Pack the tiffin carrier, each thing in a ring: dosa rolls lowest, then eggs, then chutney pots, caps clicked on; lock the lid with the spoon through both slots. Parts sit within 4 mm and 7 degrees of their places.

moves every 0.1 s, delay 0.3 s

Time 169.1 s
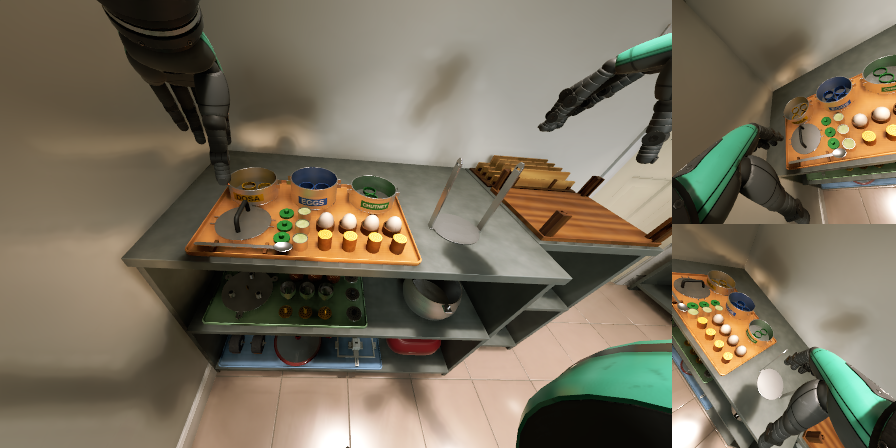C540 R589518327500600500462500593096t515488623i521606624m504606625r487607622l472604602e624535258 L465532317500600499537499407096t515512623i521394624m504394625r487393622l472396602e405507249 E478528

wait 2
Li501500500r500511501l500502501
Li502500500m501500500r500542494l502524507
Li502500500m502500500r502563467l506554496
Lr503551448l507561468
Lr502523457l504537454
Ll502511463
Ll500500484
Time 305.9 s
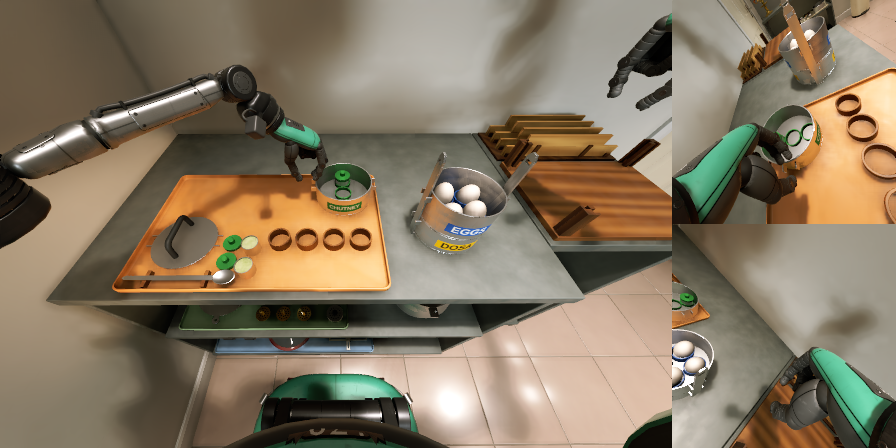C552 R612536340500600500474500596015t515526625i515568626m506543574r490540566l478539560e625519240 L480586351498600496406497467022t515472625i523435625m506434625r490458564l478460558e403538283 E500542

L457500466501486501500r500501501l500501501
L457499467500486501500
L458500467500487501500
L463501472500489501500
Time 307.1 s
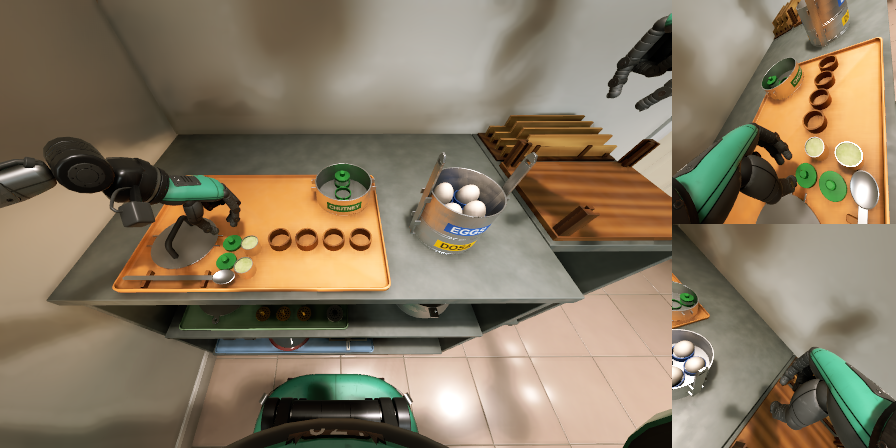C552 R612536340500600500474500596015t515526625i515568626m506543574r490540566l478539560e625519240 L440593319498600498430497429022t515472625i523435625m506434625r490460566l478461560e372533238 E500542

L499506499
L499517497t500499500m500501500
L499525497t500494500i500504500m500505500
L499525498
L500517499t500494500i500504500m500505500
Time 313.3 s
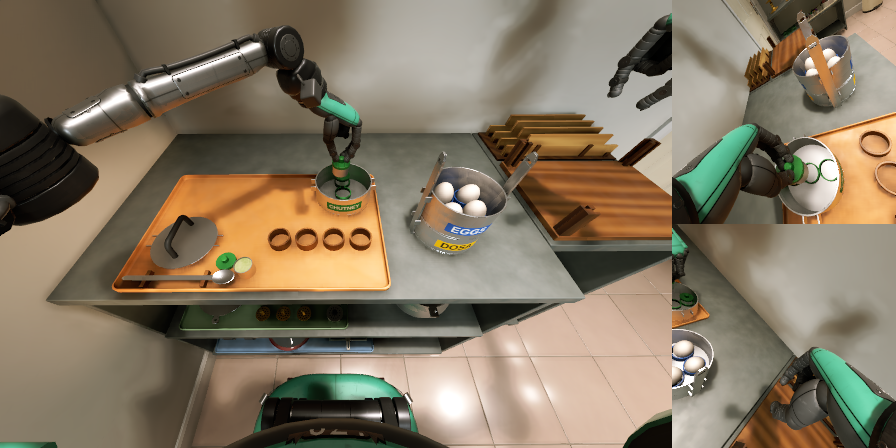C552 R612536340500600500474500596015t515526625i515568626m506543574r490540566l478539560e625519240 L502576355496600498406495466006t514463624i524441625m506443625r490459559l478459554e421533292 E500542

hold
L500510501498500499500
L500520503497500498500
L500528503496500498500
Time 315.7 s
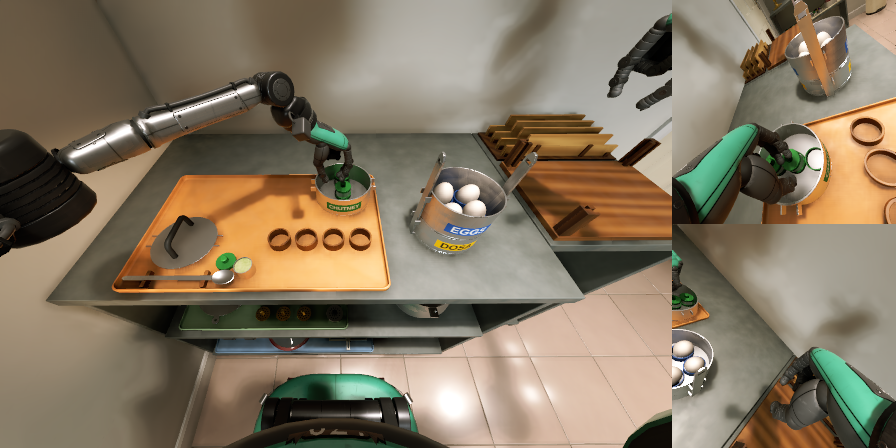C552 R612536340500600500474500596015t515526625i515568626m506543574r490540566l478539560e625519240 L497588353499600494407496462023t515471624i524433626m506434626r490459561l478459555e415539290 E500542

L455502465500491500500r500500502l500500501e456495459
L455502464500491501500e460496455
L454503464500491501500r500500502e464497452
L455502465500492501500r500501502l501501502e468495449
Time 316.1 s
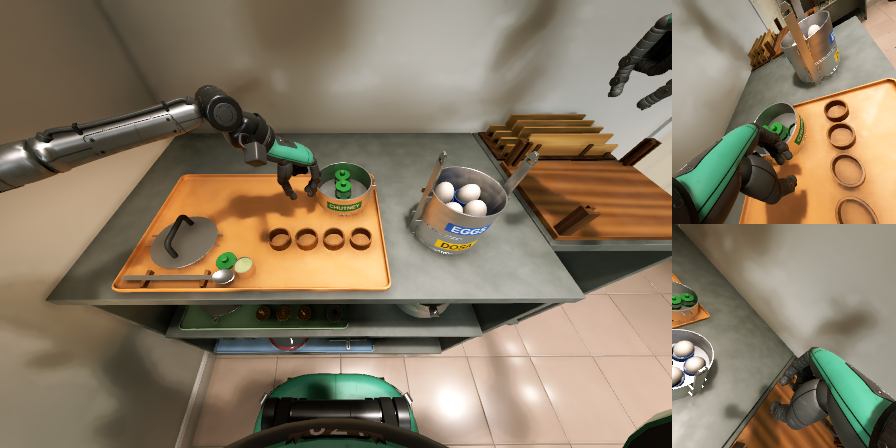C552 R612535340500600500474500596015t515526625i515568626m506543574r490540566l478539560e625519240 L478588337499600496414497449022t515471624i524435626m506434626r490459563l478459557e394537277 E500542

L455503465500492501500e472492447
L456502465500491501500l501501501
L457502467500491501500
L460503469500492501500
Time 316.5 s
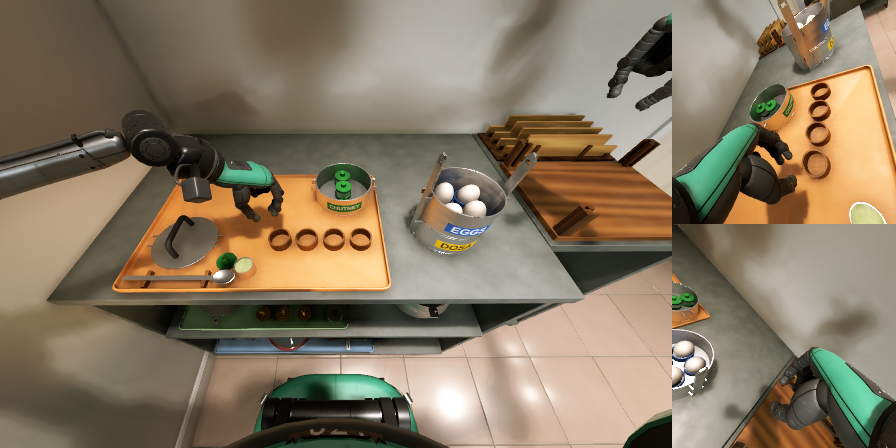C552 R612536340500600500474500596015t515526625i515568626m506543574r490540566l478539560e625519240 L459589323498600497421496439022t515471624i524435626m506434626r490459566l478460559e380536257 E500542

L470509477500495501500
L482513486500497500500
L492510494
L497504498
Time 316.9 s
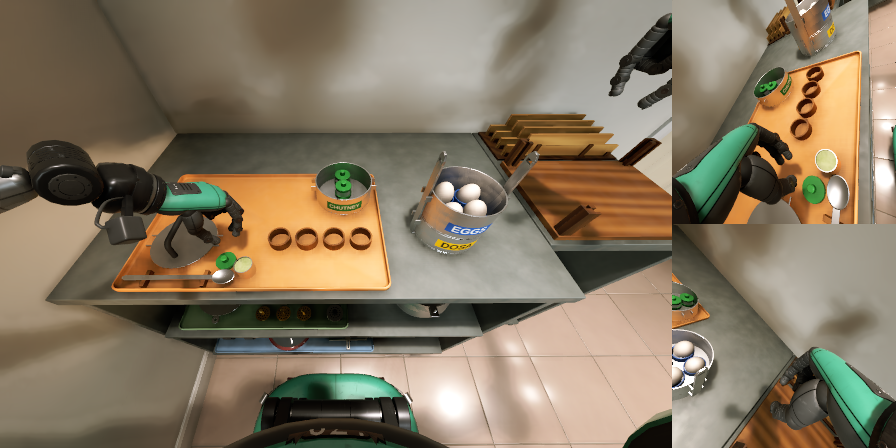C552 R612535340500600500474500596015t515526625i515568626m506543574r490540566l478539560e625518240 L443590310498600497429497430022t515471624i524435626m506434626r490460566l479461560e372532234 E500542

hold
hold
L500511498
L500522497t500497500i500504500m500503500
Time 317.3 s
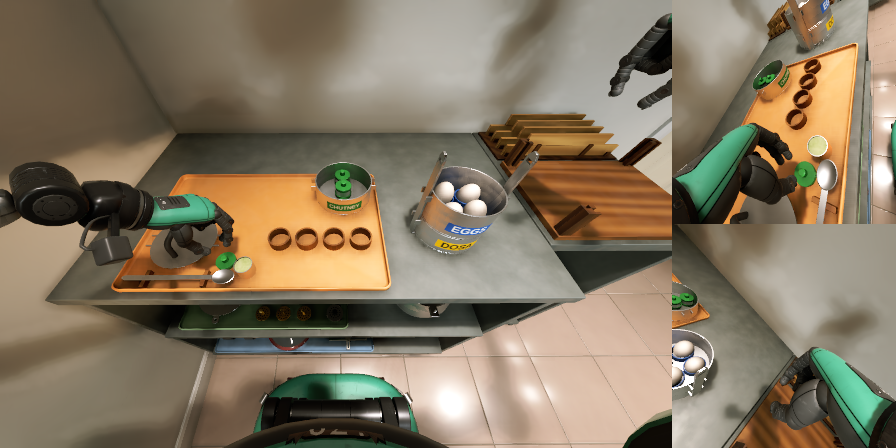C552 R612535340500600500474500596015t515526625i515568626m506543574r490540566l478539560e625518240 L440593307498600497430497429022t515471624i524435626m506434626r490460566l479461560e371531227 E500542

L500526497t500495500i500506500m500506500
L500522499t500495500i500506500
L500514500t500495500i500506500m500506500
Lt500496500i500506500m500506500
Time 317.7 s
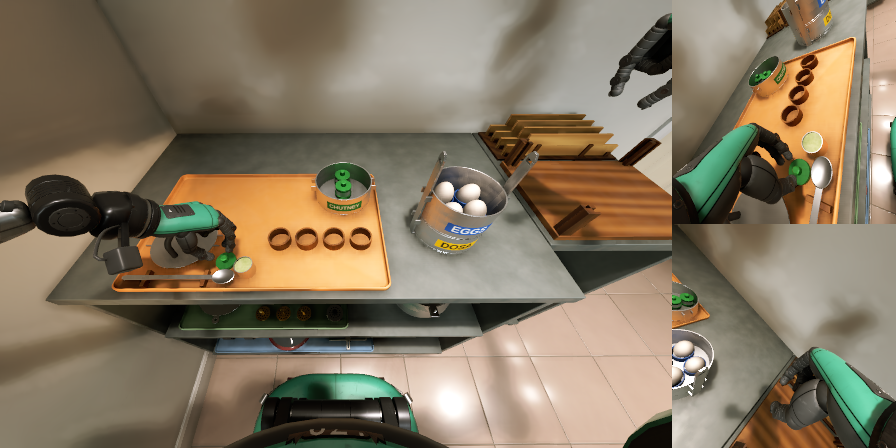C552 R612535340500600500474500596015t515526625i515568626m506543574r490540566l478539560e625518240 L440598306498600497430496429019t515470624i524437626m506436626r490460566l479461560e371532227 E500542

Lt500500499i500501500m500506500
L499501499t500500499m500506499
Lt500496499i500504499m500501499
Lt501493499i499505499m500501499r500500498l500500498
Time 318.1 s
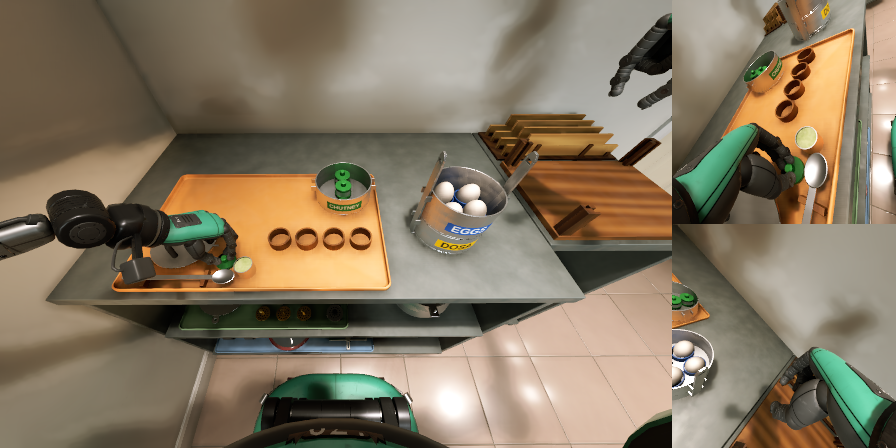C552 R612535340500600500474500596015t515526625i515568626m506543574r490540566l478539560e625518240 L440603307498600497430497429008t515466625i524443626m506444626r490460566l479461560e371532229 E500542

Lr500500497
Ll500500497
L499499499r500500497
L500492499l500499498
L501482498
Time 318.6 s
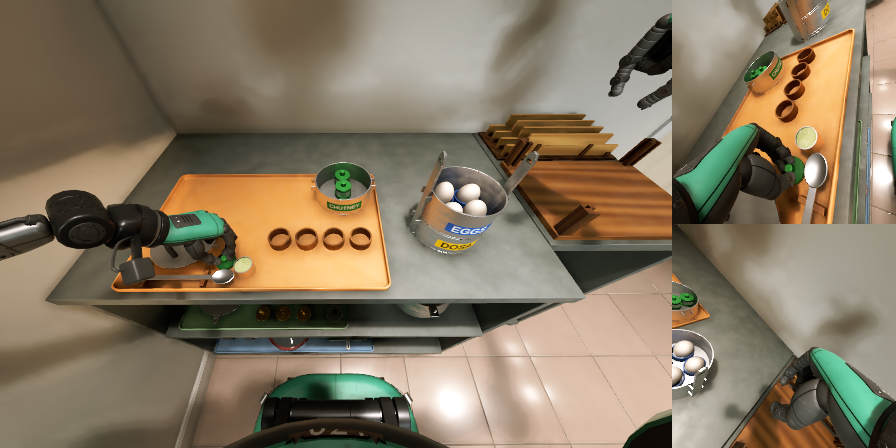C552 R612535340500600500474500596015t515526625i515568626m506543574r490540566l478539560e625518240 L440603306498600498430497429007t515466625i524444626m506445625r490460565l479461559e371532228 E500542

L508474494m500502499r499499499
L515471488
L516476487
L513484490
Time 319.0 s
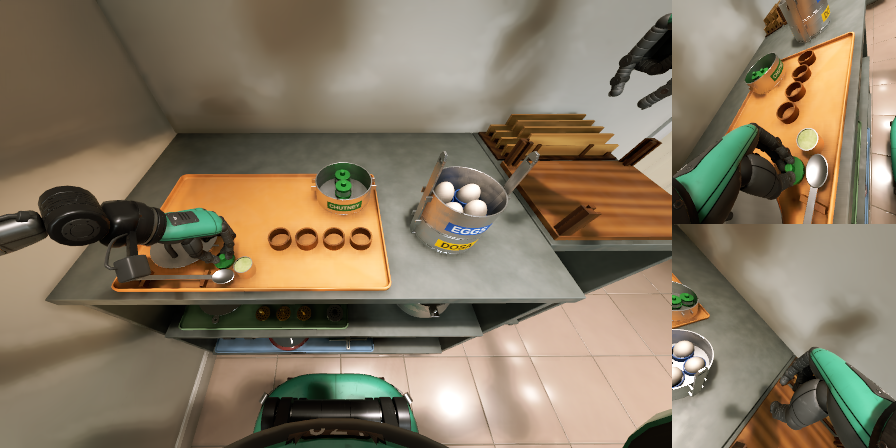C552 R612535340500600500474500596015t515526625i515568626m506543574r490540566l478539560e625518240 L440600306498600497430497429007t515466625i524443626m506445626r490460562l479460556e371532227 E500542

L507492494
L503497498
hold
hold
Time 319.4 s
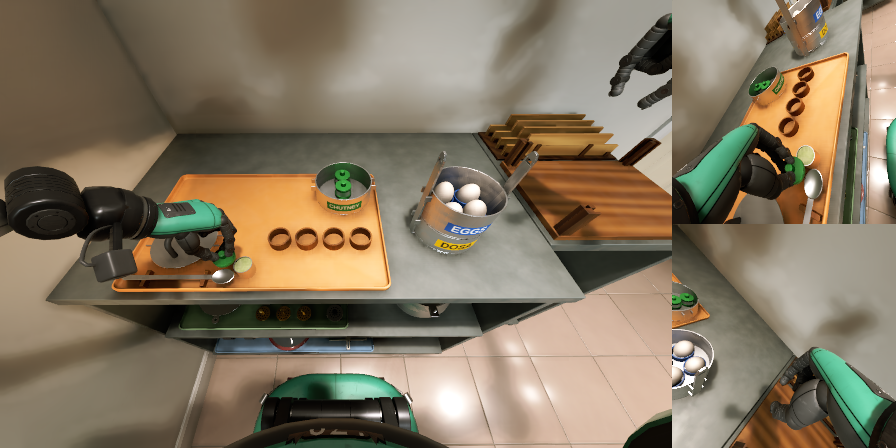C552 R612535340500600500474500596015t515526625i515568626m506543574r490540566l478539560e625518240 L445590302498600497430496429007t515466625i524443626m506445626r490459561l478460555e371531226 E500542

hold
L507503504492500501500
L513507508485500502500
L517509511482500503500
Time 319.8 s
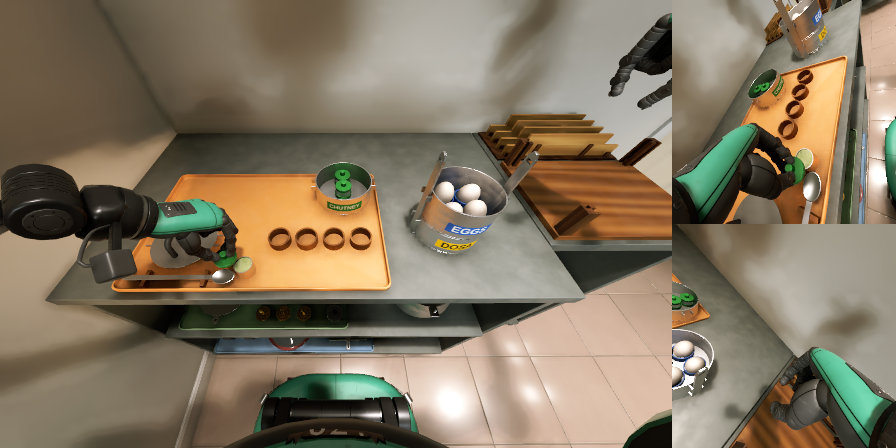C552 R612535340500600500474500596015t515526625i515568626m506543574r490540566l478539560e625518240 L446590301498600497430496429007t515466625i524443626m506445626r490459561l478460555e371531226 E500542

L516509509484499503500
L510508503490500502500
L504508497
L499506493
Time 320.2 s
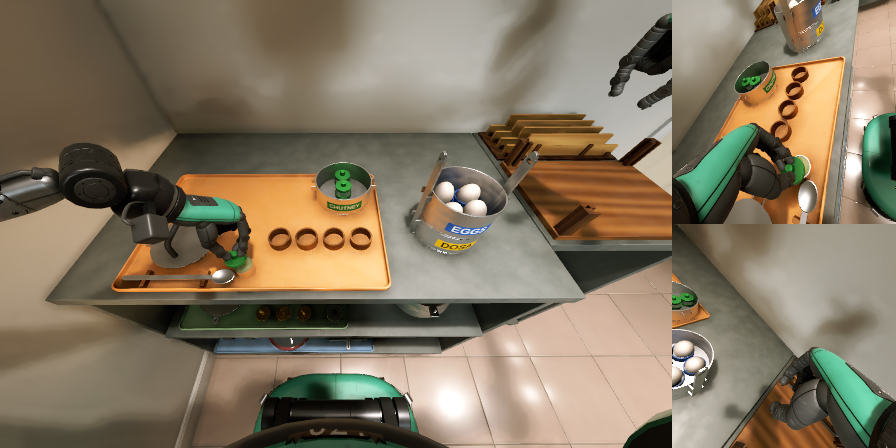C552 R612535340500600500474500596015t515526625i515568626m506543574r490540566l478539560e625518240 L451593303495597478430481431007t515466625i524443626m506445626r490459561l478460555e373533239 E500542

L498503492503499499500
L498501493510499498500
L499502493515500497500
L499503493517501497500
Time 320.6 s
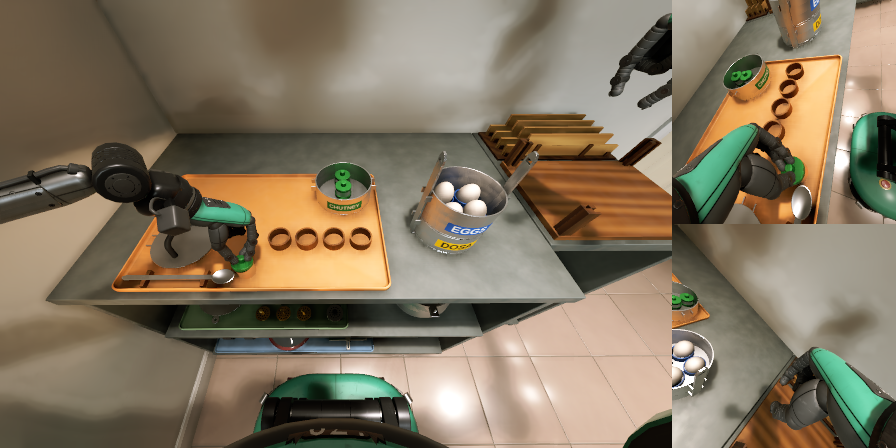C552 R612535340500600500474500596015t515526625i515568626m506543574r490540566l478539560e625518240 L452595302494596472430476432007t515466625i524443626m506445625r490459561l478460555e375535245 E500542

L499504494515500498500
L499506496509500499500
L500509498
L500512499
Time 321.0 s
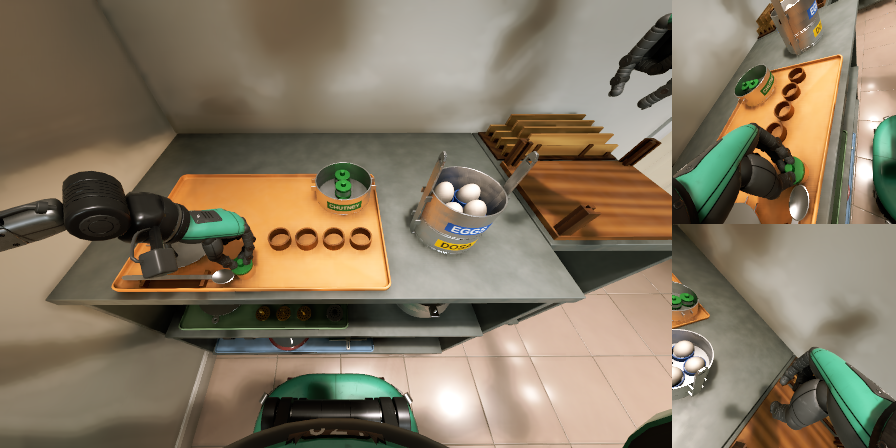C552 R612535340500600500474500596015t515526625i515568626m506543574r490540566l478539560e625518240 L452596300497600492430493429007t515466625i524444626m506445625r490459561l478460555e372534235 E500542

L500515499499500500500
L499515499
hold
hold
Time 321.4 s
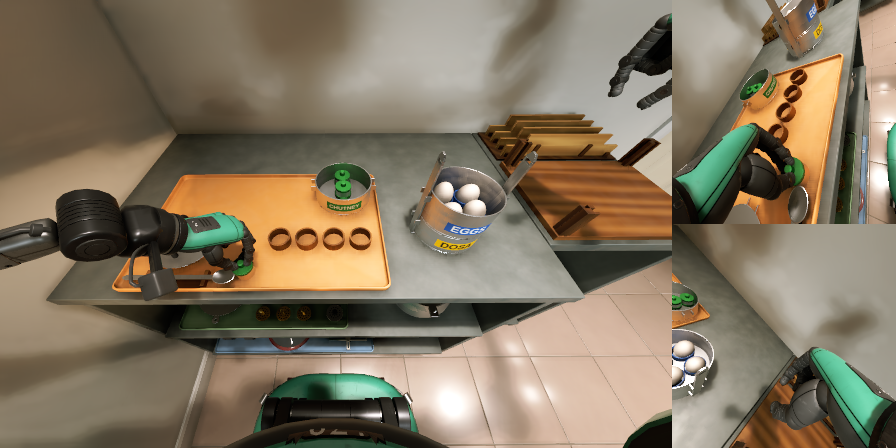C552 R612535340500600500474500596015t515526625i515568626m506543574r490540566l478539560e625519240 L452597301498600499430498429006t514467625i523445626m506446625r490459561l478460555e371533232 E500542

L501495501t502492498i500503499r500499499l501500499
L505478504m500501499
L518472516499505500500t501492498i499505498m500502499r500499498
L530477525500509500500l500500499e511502547
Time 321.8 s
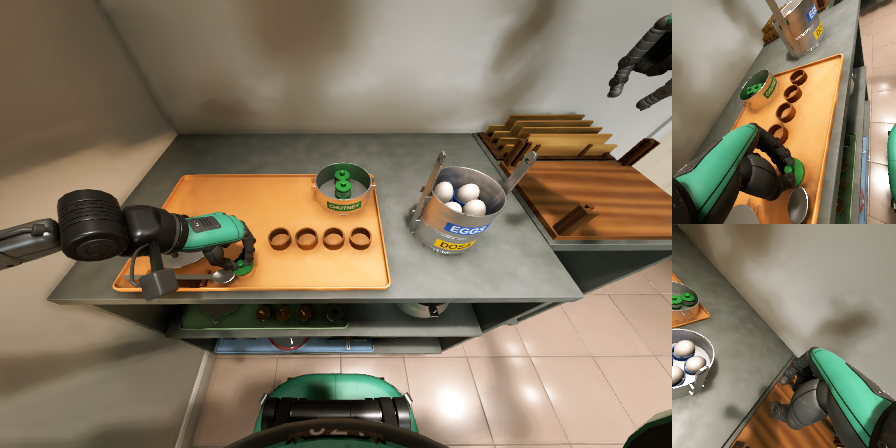C552 R612535340500600500474500596015t515526625i515568626m506543574r490540566l478539560e625519241 L452597301499600499430498429006t514467625i523445626m506446625r490459561l478460555e371533232 E500542

L539483533500512500500
L542485536500512501500
L543487536499512501500
L543486536500511500500
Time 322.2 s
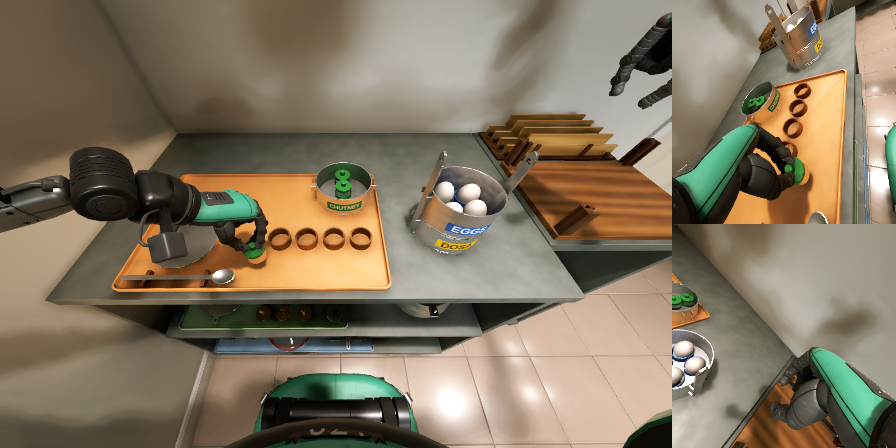C552 R612535340500600500474500596015t515526625i515568626m506543574r490540566l478539560e625518240 L459589306498600497426497433006t514466624i524445626m506445625r490458560l479460554e373534242 E500542

L542486536500511500500
L542486536501512500500
L543485536501512500500e543496541
L542486535500512500500e545495536
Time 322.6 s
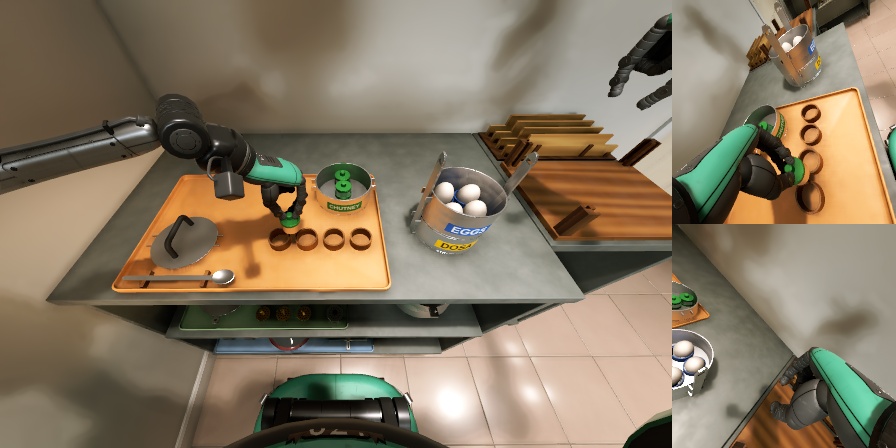C552 R612535340500600500474500596015t515526625i515568626m506543574r490540566l478539560e625518240 L478583322497600496415495448006t514466624i524445626m506445625r490458559l478460554e385535266 E500542

L538488533500511500500e545496531
L533492528501511500500e541499524
L523503520501507500500e530503515
L514511512e517505507
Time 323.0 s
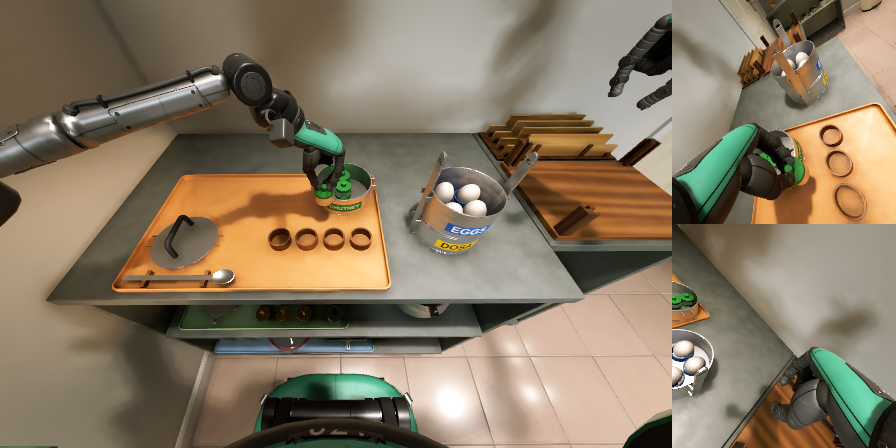C552 R612535340500600500474500596015t515526625i515568626m506543574r490540566l478539560e625519240 L495578337495600496407494464006t514466624i524445626m506445625r490458559l478460554e402534283 E500542

L505511506
L501505502
hold
L500500499
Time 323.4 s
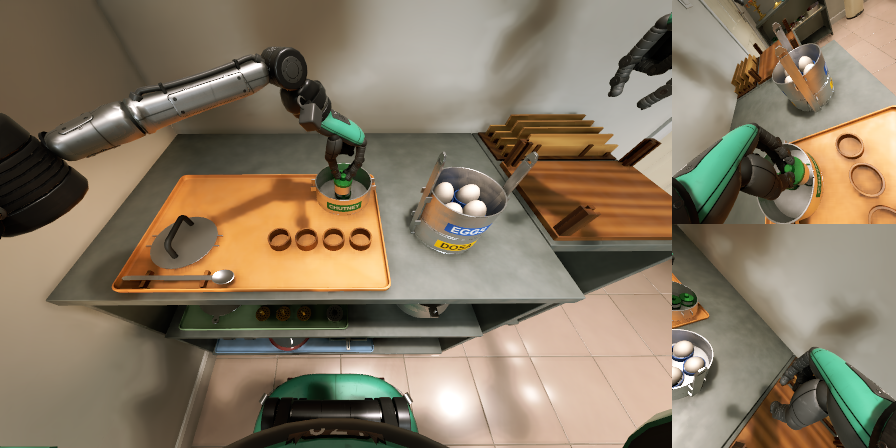C552 R612535340500600500474500596015t515526625i515568626m506543574r490540566l478539560e625518240 L504579344495600497404494472006t514466624i524445626m506445625r490458559l478460554e416535290 E500542

L500501499
L500510501499500499500
L501519503499500498500
L501526504499500498500
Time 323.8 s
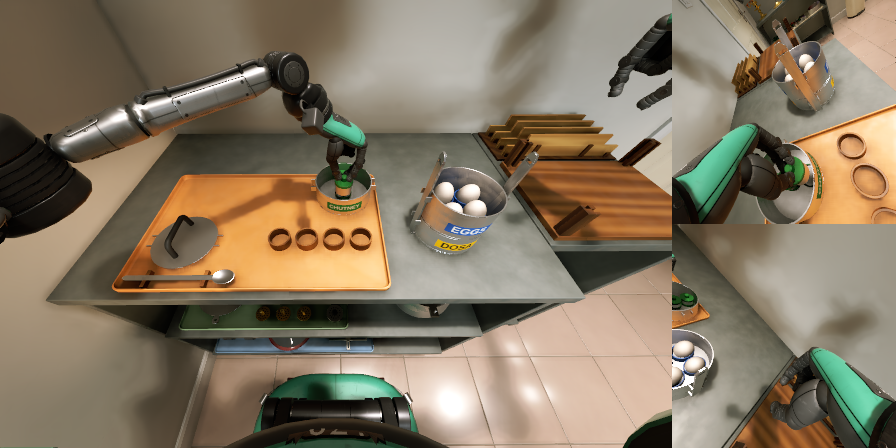C552 R612535340500600500474500596015t515526625i515568626m506543574r490540566l478539560e625518240 L504580345495600498404495471006t514466624i524445626m506445625r490458559l478460554e416535291 E500542

L501527503499500498500
L501523501
L500516500t502495499i499504499
L500510500t501498500i500501500m500501500
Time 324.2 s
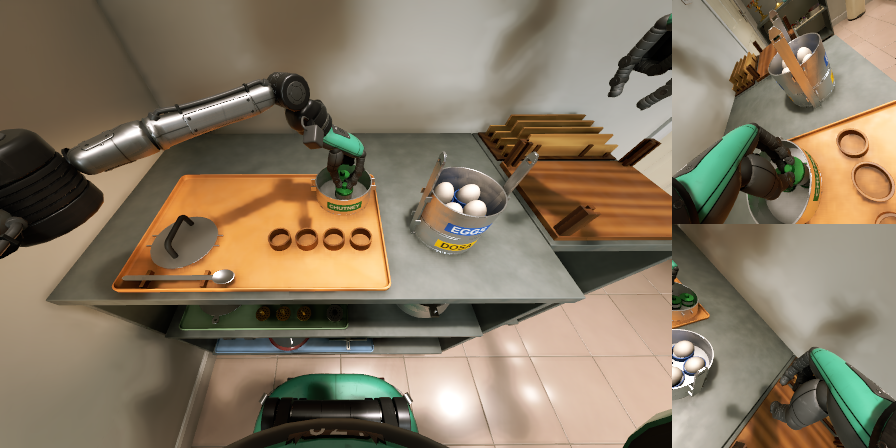C552 R612535340500600500474500596015t515526625i515568626m506543574r490540566l478539560e625518240 L504588346497600496404496472006t514466624i524445626m506445625r490458559l478460554e417539290 E500542

L500508500t500501500i500499500m500499500
L500505499m500498500
Lt500502500i500498500m500498500
Lt500502500i500497500m500497500
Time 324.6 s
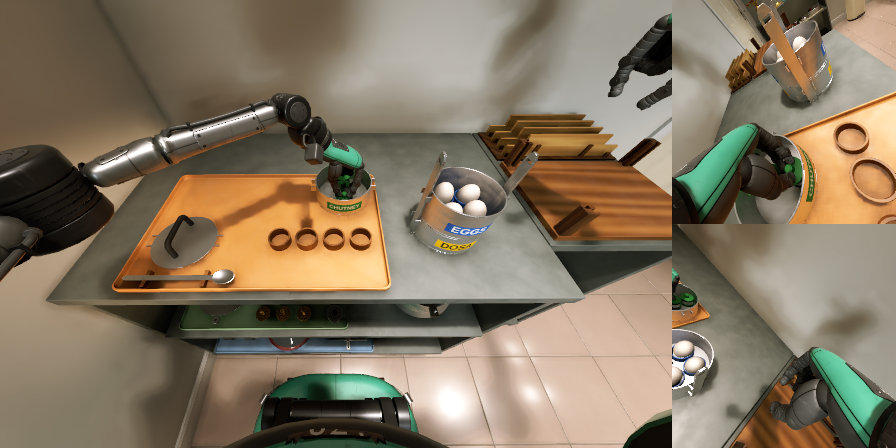C552 R612535340500600500474500596015t515526625i515568626m506543574r490540566l478539560e625519240 L505594346498600496404497472007t514467625i524444626m506445625r490458559l478460554e417543290 E500542

L500500500t500503500i500496500m500496500
Lt500501500i500496500
Li500496500
L500498500
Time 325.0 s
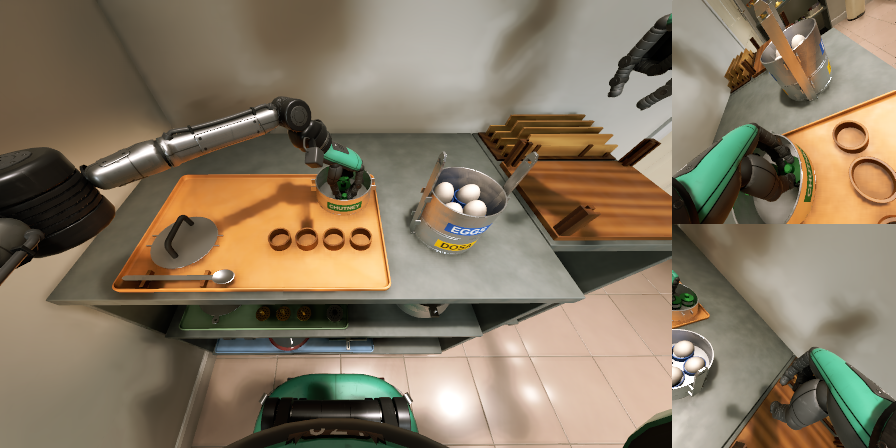C552 R612535340500600500474500596015t515526625i515568626m506543574r490540566l478539560e625519240 L505595346498600496404497472012t514469625i524442626m506442625r490458559l478460554e417544290 E500542

L499489499
L498480499500499499500i500498500m500499500r500500501l500500501e495488500
L495480499502495497500i500500499r500500502l500501502
L493487498505490495500t501499500i500501500m500499500r500500503l501502503
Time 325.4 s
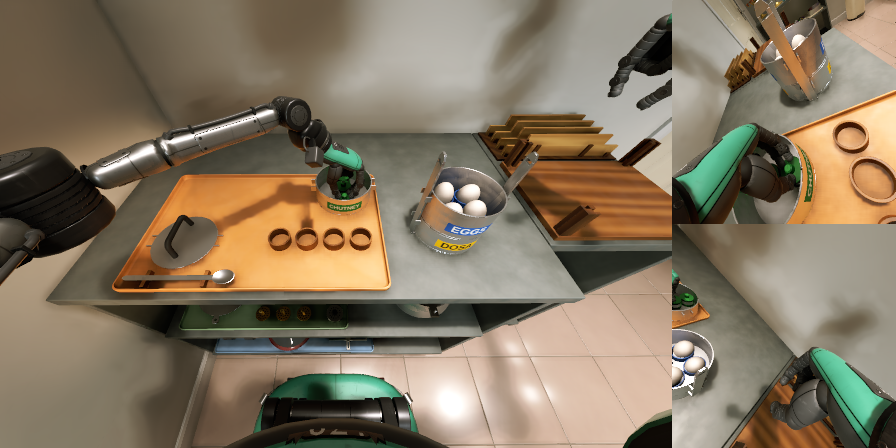C552 R612535340500600500474500596015t515526625i515568626m506543574r490540566l478539560e625518240 L505595346498600496404497472016t514469625i524438626m506440625r490458559l478460554e417544290 E500542

L492492496507486492500m500499500r500500503l501501503
L491493496507485491500l501501502
L490494496507485491500r500500502l500500502
L491494496507485491500r500500502
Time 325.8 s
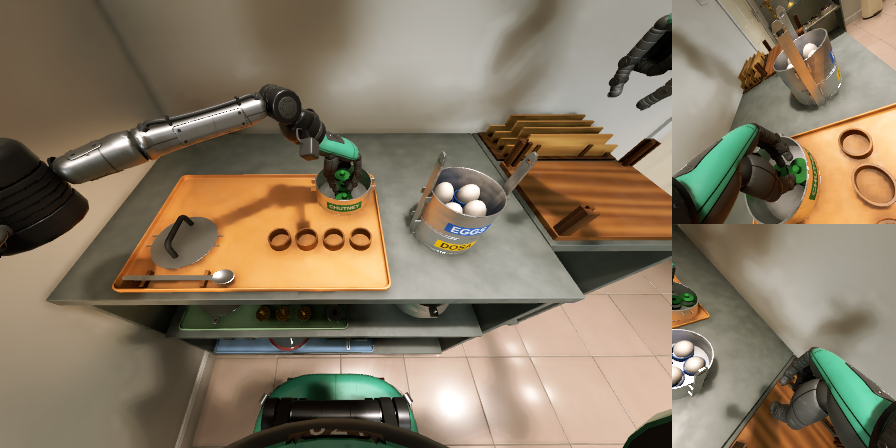C552 R612536340500600500474500596015t515526625i515568626m506543574r490540566l478539560e625519240 L503589346502600499406501465016t514469625i524437625m506439625r490458561l478461556e412540288 E500542

L491494495508485491500
L491494495508485491500r500501501l500500501
L490494495507485490500r500501501
L491495496507485490500
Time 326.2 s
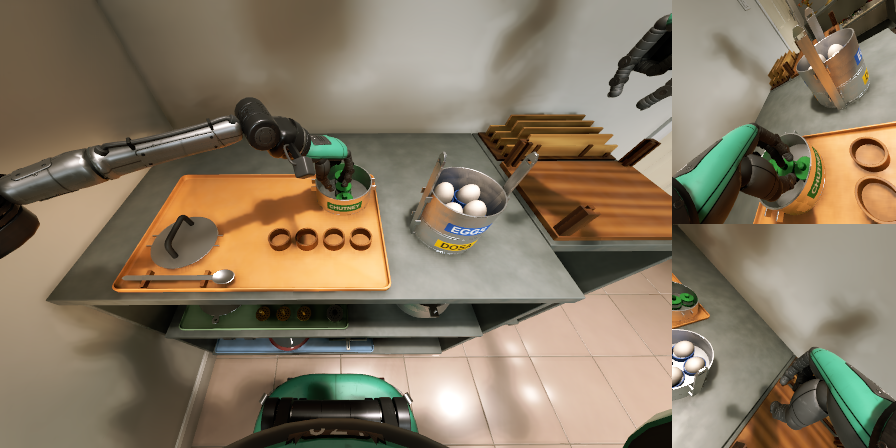C552 R612535340500600500474500596015t515526625i515568626m506543574r490540566l478539560e625519240 L500586344515598513419519445015t515468625i524438626m506438625r490458564l478461559e402541282 E500542

L492496496508484491500
L494498497507485492500
L494503497506489493500
L494507498504493496500
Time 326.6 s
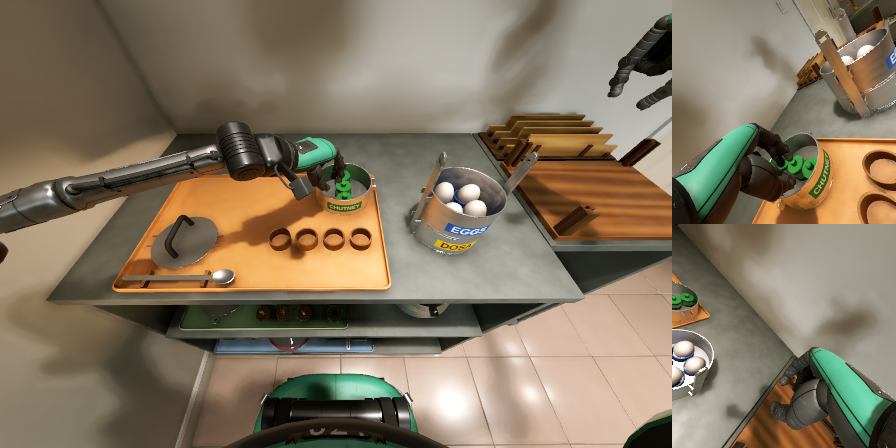C552 R612535340500600500474500596015t515526625i515568626m506543574r490540566l478539560e625519240 L496583343523593527436535432015t515468625i524438626m506438625r490459565l478461559e394545275 E500542

L496506499
hold
L500500500
hold
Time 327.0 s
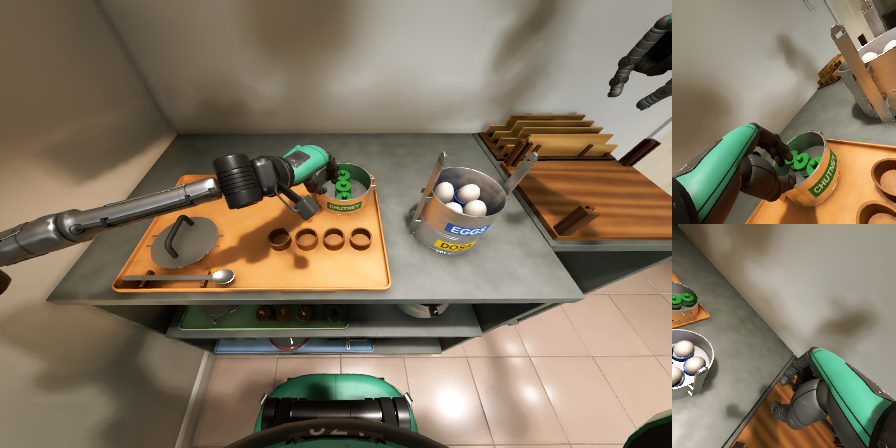C552 R612535340500600500474500596015t515526625i515568626m506543574r490540566l478539560e625519240 L494584342526589536448545427015t515468625i524438626m506438625r490459566l478461559e392552270 E500542

L500502499
L499508499500499500500e500501499
L499516498
L499520498
L500521499t500496500i500504500m500503500
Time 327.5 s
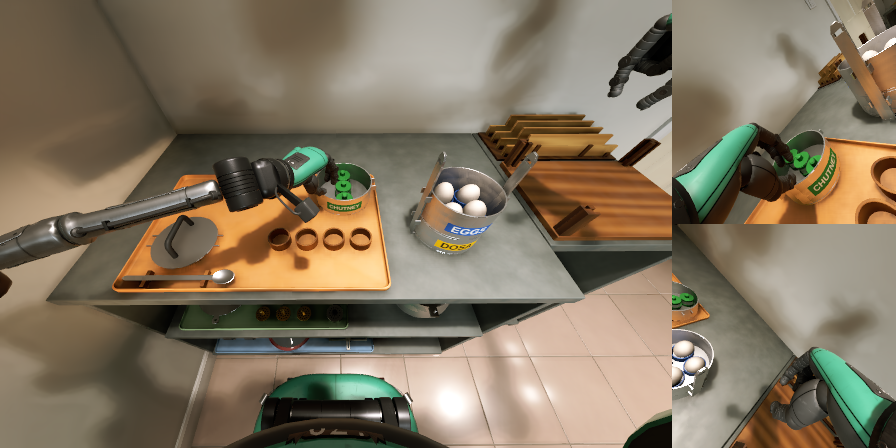C552 R612535340500600500474500596015t515526625i515568626m506543574r490540566l478539560e625519240 L494585342526589537449545427015t515468625i524438626m506438625r490459566l478461559e392553269 E500542

L500519500t500494500i500506500m500505500
L500516500t500494500i500506500m500505500
L500509500t500494500i500507500m500505500
L500503500t500494500i500506500m500505500
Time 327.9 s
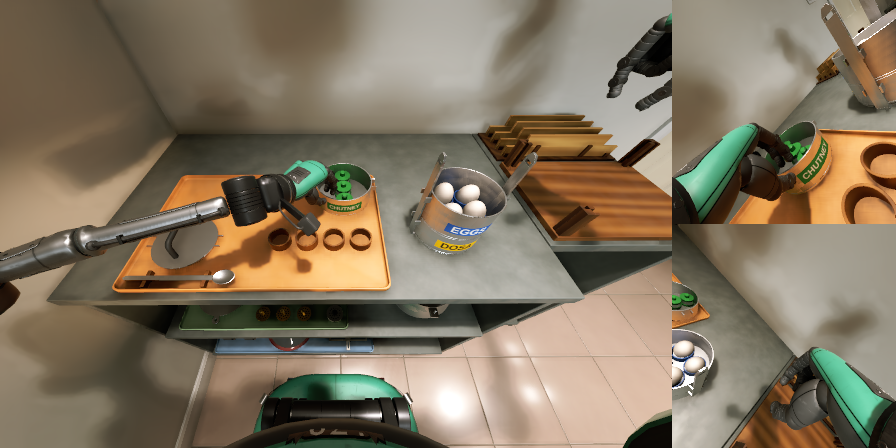C552 R612536340500600500474500596015t515526625i515568626m506543574r490540566l478539560e625519240 L493594342525589537450545426012t515467625i524440626m506440625r490459566l478461559e392556268 E500542

Lt500498500i500503500m500505500
Lt501487496i498509497m500505498
Lt504465482i494520490m499514491r500500498l501499498
Lt508450465i492529484m498522484r500500497
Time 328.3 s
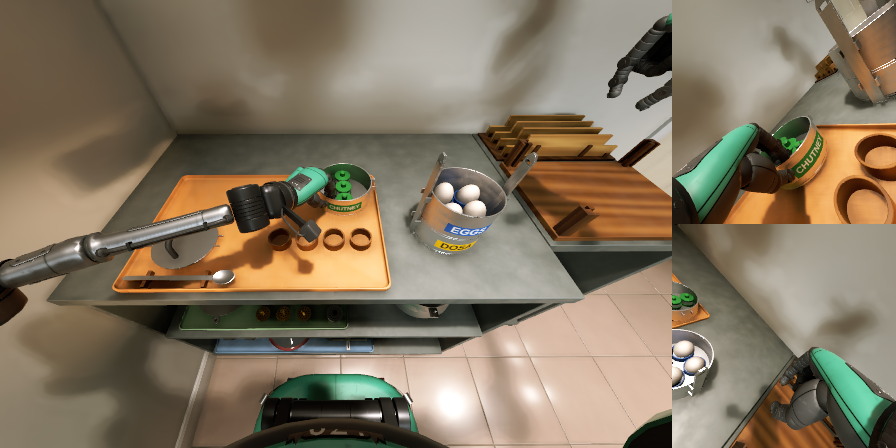C552 R612536340500600500474500596015t515526625i515568626m506543574r490540566l478539560e625519240 L494597342526589537450545426002t515462626i525444627m506445626r490459566l478461559e393558268 E500542

Lt510447458i490529483m497525482l501499497
Lt510448459m495528480r500500497
L499497500t512449460r500500497l501500498
L499485500m497529479l500500498
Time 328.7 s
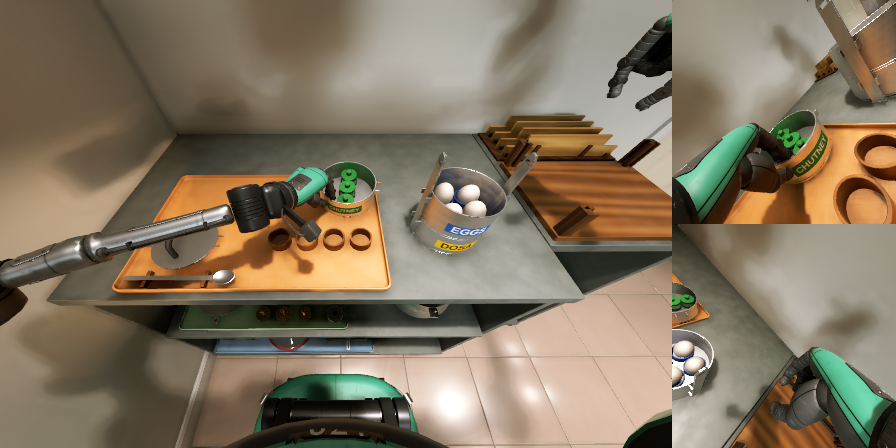C552 R612536340500600500474500596015t515526625i515568626m506543574r490540566l478539560e625519240 L494597342525589537450545426000t514458624i525449625m508445626r490459563l479460558e393558268 E500542

L499471500r500500497l500500498
L500455500501500499500e495479506
L501446499r500499497l500499498e495474507
L500442499e496473507
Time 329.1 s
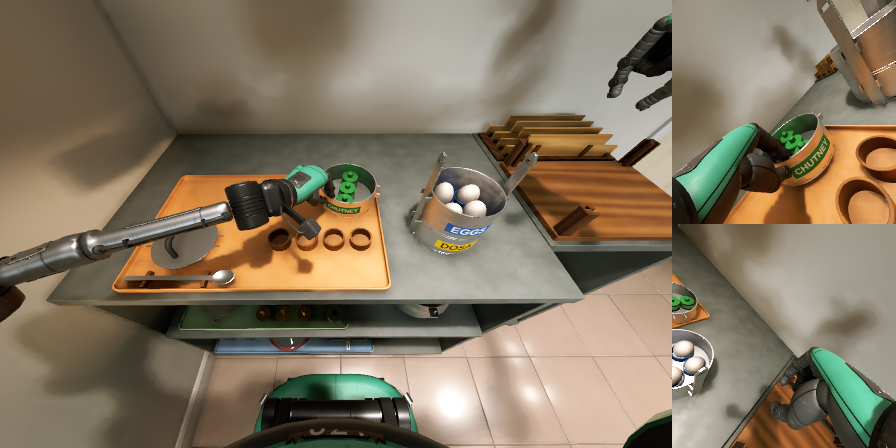C552 R612536340500600500474500596015t515526625i515568626m506543574r490540566l478539560e625519240 L493594342525590537449544426000t512457624i524449625m507445626r490459560l479460555e393557268 E500542

L500442499e498475506
L503443498t514449460m497530478r500499498l500499498e501477508
L508443497e505477511
L515446494e511479515
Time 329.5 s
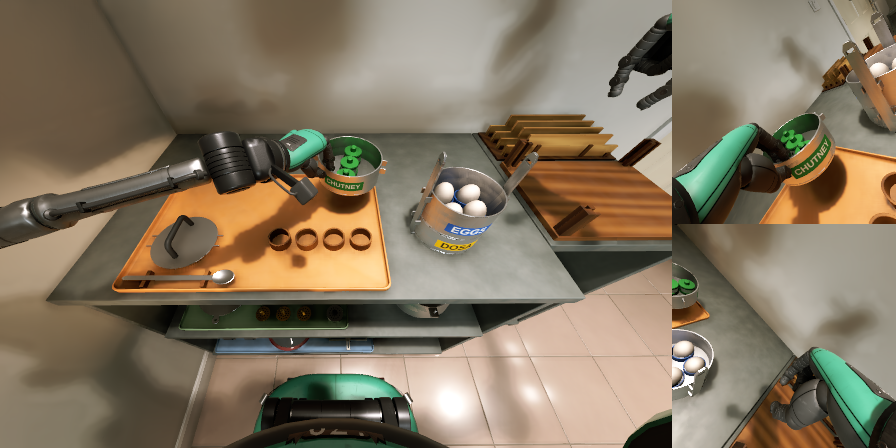C552 R612535340500600500474500596015t515526625i515568626m506543574r490540566l478539560e625518240 L493576342525589537450545426000t512457624i524449625m507445626r490459558l478459553e391548270 E500542

L522449492e517480519
L530456488501499499500e524482523
L537463486e530483525
L544471483502499499500e537485526
